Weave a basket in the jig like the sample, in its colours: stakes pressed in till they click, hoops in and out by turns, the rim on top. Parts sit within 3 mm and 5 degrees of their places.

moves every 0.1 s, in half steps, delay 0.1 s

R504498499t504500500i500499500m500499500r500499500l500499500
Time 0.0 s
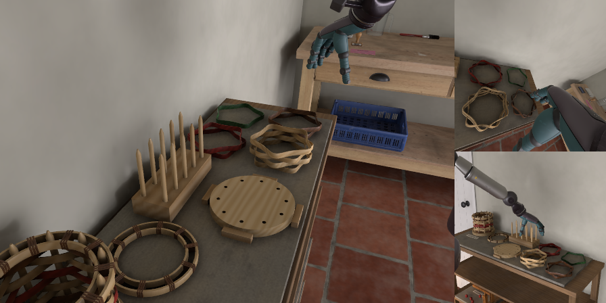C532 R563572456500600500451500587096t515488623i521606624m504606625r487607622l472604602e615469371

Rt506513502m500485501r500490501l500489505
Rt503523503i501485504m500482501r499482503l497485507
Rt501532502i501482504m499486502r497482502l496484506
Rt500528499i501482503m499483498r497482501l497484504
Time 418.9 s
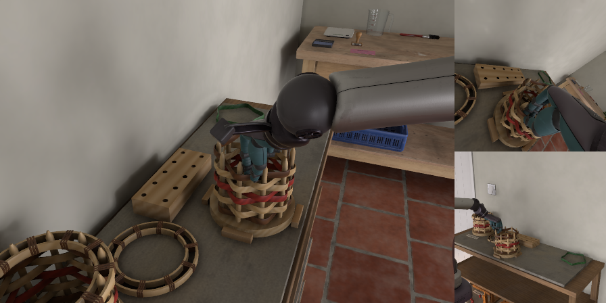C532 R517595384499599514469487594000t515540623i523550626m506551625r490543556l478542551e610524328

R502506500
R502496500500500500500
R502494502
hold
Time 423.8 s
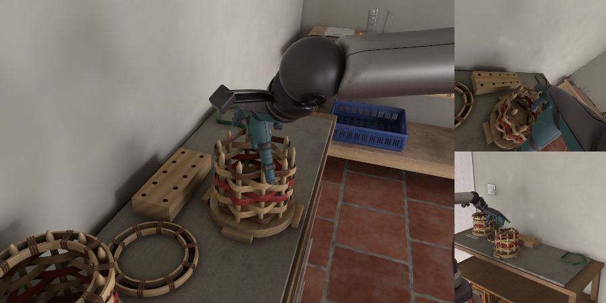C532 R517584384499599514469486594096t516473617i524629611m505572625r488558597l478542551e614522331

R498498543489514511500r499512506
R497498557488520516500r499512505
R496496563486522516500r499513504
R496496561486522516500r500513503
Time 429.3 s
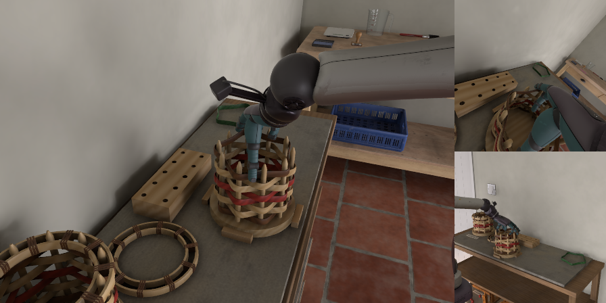C532 R515595400484599504491495599096t516473617i525629611m505572625r485628612l478542551e606523333

Rt509519507i497494504r502489506
Rt502516506i496493505r504487507
Rt499515505i497492506r506486507
Rr508485507
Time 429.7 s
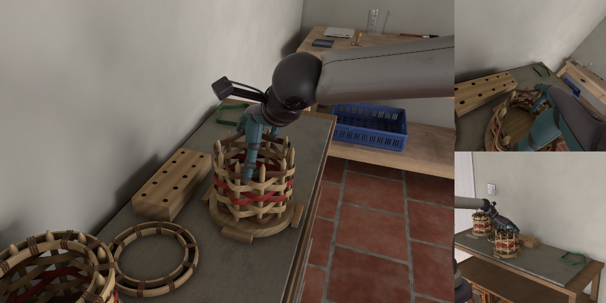C532 R515595400484599504491494599096t525477619i524629612m505572625r483627613l478542551e606523333

hold
Rr503498501
Rr505496502
Rr506493504
Rr509489506
Ri497491506r511486507
Rr512486507
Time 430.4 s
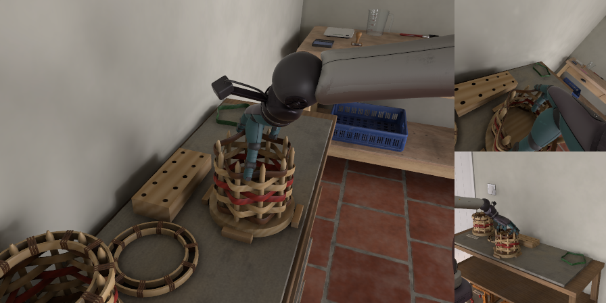C532 R515595399483599504491495599096t524479619i525629612m505572625r484628612l478542551e606523333

R499506504496500499500
R499510504492500499500
R501514504488500498500
R500516502488500498500
R498520502486500498500
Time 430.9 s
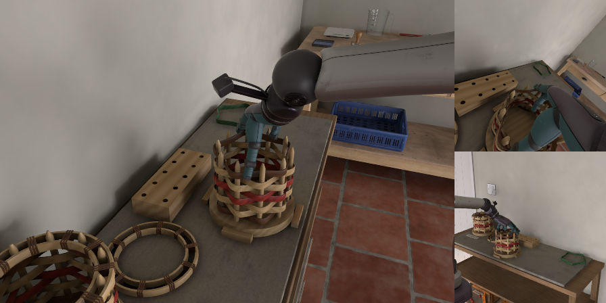C532 R515596400483599500491498600096t525478619i526629612m505572625r486628612l478542551e606522335

R498522502486500498500r499494504
Rr499491506
Rr500487507
Rr504485508
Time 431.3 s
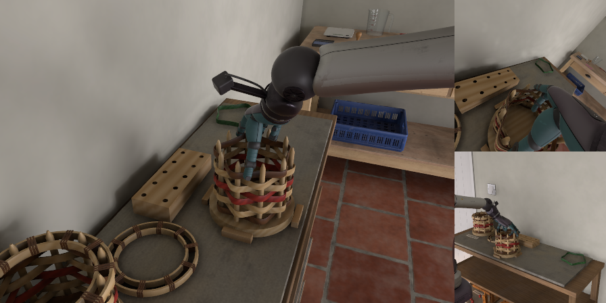C532 R515597399484599496491503600096t525479619i525629612m505572625r482629611l478542551e605522337

Rr508484508
Rr511484508
R500512502494502499500
hold
R500512500
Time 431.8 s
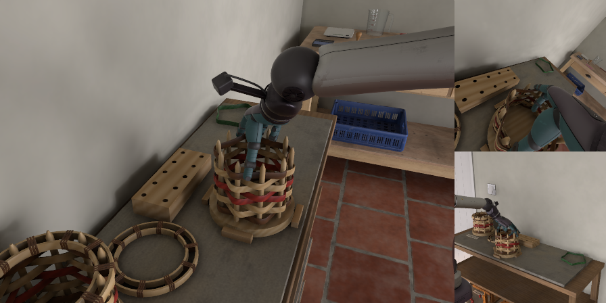C532 R515597400484599496491503600096t526478619i526629612m505572625r483627612l478542551e605522337

hold
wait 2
R500516500493498495500
R500518500493498493500
R500522500491498491500
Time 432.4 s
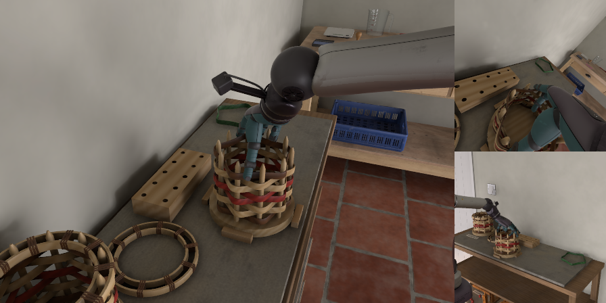C532 R515597400485599495491503600096t526478619i526629612m505572625r484627612l478542551e605522337

R500524500491498491500
R500528500491498491500
R500530500491496491500
hold
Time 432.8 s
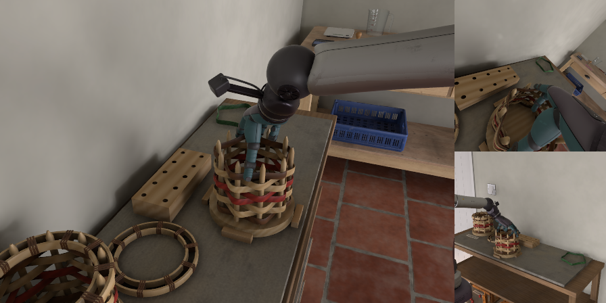C532 R515597400488599495490504599096t527478619i527630611m505572625r484627612l478542551e604522338

Rr503496503
R500526500491500495500r505494504
R500526500r507491506
Rr510486508
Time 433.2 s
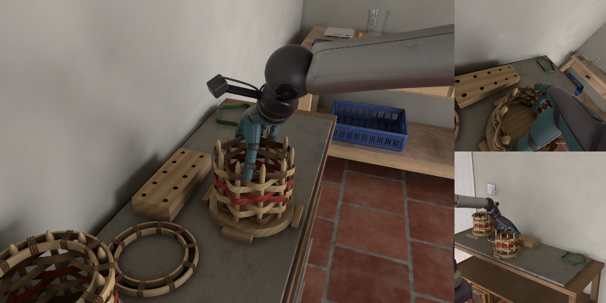C532 R515598399490599494489505599096t527478619i527631610m505572625r482629611l478542551e603522338

Rr512484508
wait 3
R500528500493498495500
R500532500
R500534498491498493500
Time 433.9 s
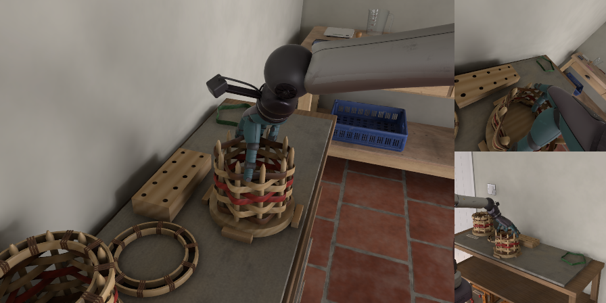C532 R516598400490599493489505599096t528478619i527630610m505572625r484628612l478542551e603522339

R500538498491498491500
R500540498491498491500
R502542498491498491500
R502542498
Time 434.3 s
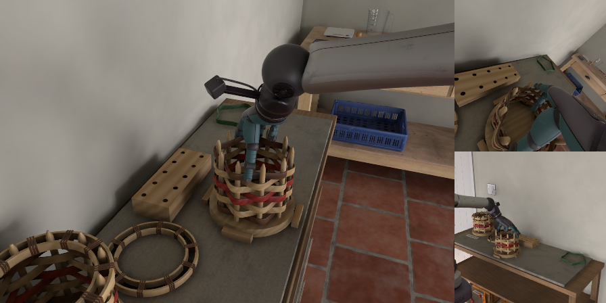C532 R516598400492599493489506599096t528477619i528631610m505572625r484628612l478542551e602523339

R502542498491498493500
hold
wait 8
R502530498494500497500
R502518498496500497500
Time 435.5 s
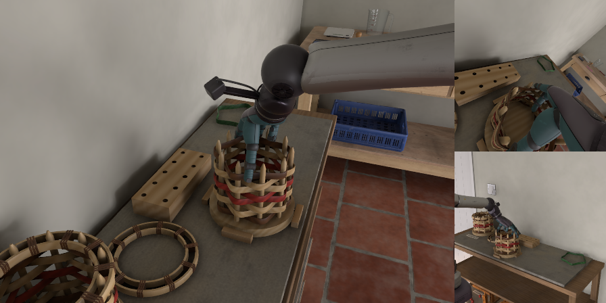C532 R516598400493600493488506599096t528477618i528631610m505572625r484628612l478542551e601523339

R502508500496500499500
R502500500498500500500
R502498500
R502500500
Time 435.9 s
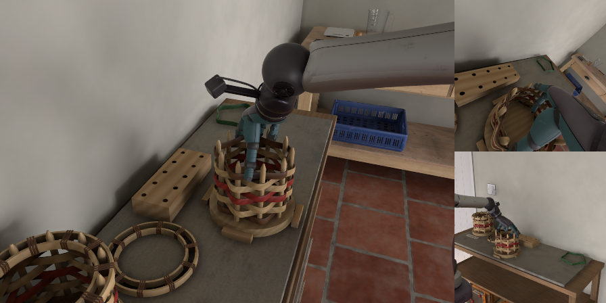C532 R516598400492599493489506599096t528477619i528630611m505572625r484627613l478542551e603522339

hold
hold
Rt497498499i500504496r499507495
Rt491495497i502508493r498514489
Rt491493496i502506495r497514488
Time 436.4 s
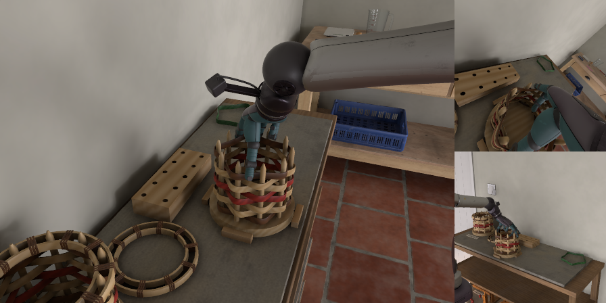C532 R516598400492599493488507599096t524474617i528632609m505572625r483633608l478542551e603522339

Rt494496497i502506494r498511489
Rt496497498i499504496r500501499
Rt496498499i497502498r502497504
Rt496499499r502495505
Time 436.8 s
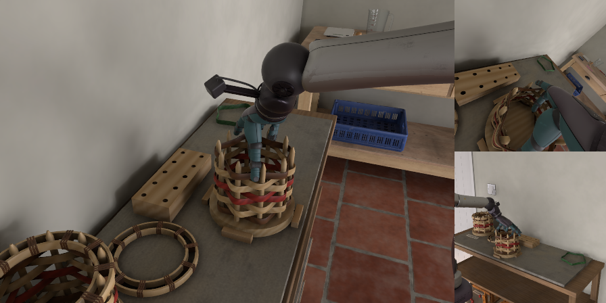C532 R516598400493599492488507599096t516470614i528638603m505572625r482640602l478542551e603522339

Ri498500500r501497503
Rt498499499
Rt493500499
Rt491500499
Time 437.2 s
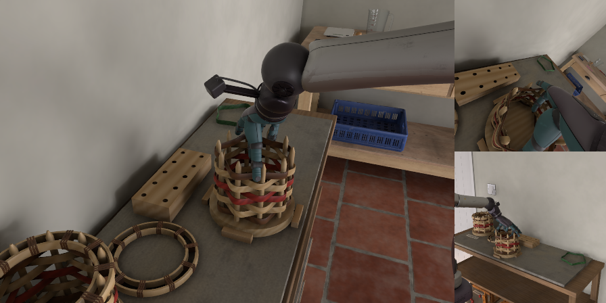C532 R516598400493599492488507599096t514469614i526638603m505572625r483638605l478542551e603522339

hold
Rt494500499
Rt492501499
R502492502t492502499
R500482502t494502500
